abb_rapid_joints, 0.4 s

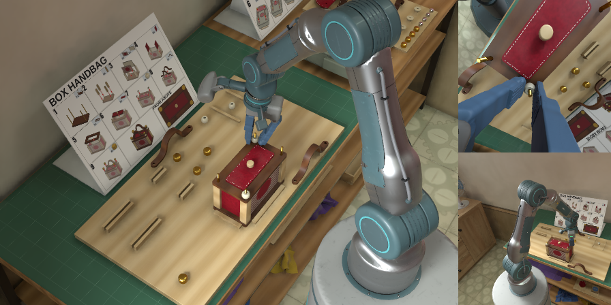R joints 10 21 122 5 33 42, 486 -63 140, 8 4 -100, 83 55 9, 18. Torso joints 176. Camera -260 774 1404, 45 -46 -76, -71 -70 0
MoveAbsJ [9.5,21.0,122.1,5.4,32.7,42.4], vmax, fine, tool0;
g_MoveTo 18.1;
Set_torso [175.8];

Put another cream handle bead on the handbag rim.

MoveAbsJ [9.4,20.8,122.0,5.3,33.1,42.6], vmax, fine, tool0;
g_MoveTo 33.1;
